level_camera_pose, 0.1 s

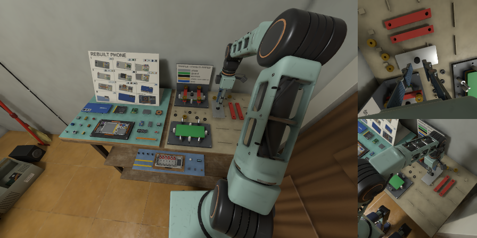R 241 501 575, -1 100 -1, -9 -1 -100, 34. Base. Head 0 49. Camera 559, 0 75 66, 100 0 0
R560625394499600499491499400034 B500500500 E500500

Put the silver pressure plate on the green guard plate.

R561628394500600500491500400034
